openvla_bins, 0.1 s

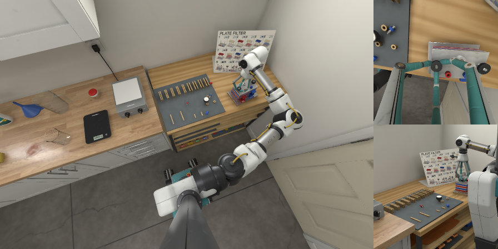R 378 -258 1016, 0 37 93, 100 -2 0, 24, tips 0 -17 199, 19 8 199, -14 10 198. Base. Camera 973, -1 -36 -93

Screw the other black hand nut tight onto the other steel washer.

128 128 128 128 130 135 13 128 128 128 128 128 128 128 128 128 128 128 128
